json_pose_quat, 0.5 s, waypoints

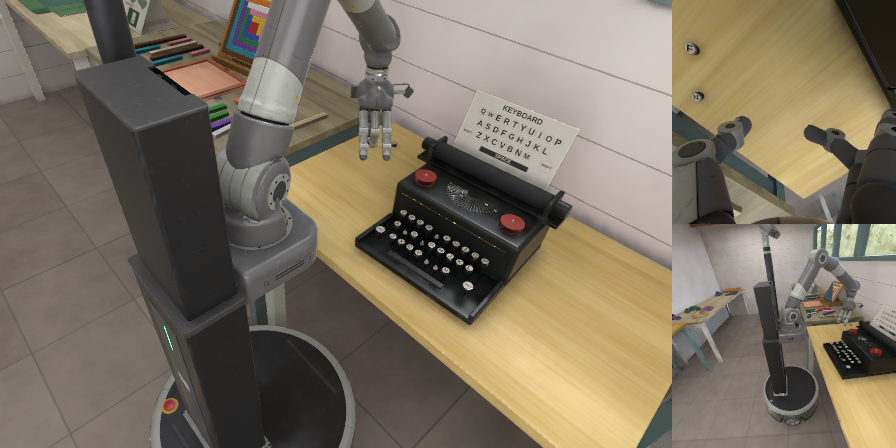R 558 156 115, -5 -8 -100, -67 -74 10, 70, tips 0 -57 176, 30 124 158, 0 36 165, -30 122 159. Base. Camera -283 -576 784, 52 53 -67, 74 -67 5
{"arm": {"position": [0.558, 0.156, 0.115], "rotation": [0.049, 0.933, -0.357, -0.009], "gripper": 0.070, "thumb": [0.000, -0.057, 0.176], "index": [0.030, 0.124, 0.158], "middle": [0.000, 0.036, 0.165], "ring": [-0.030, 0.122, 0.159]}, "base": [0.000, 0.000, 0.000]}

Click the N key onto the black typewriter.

{"arm": {"position": [0.638, 0.237, 0.068], "rotation": [0.017, 0.950, -0.305, -0.056], "gripper": 0.041, "thumb": [0.000, -0.035, 0.158], "index": [0.030, 0.126, 0.156], "middle": [0.000, 0.028, 0.160], "ring": [-0.030, 0.125, 0.156]}}
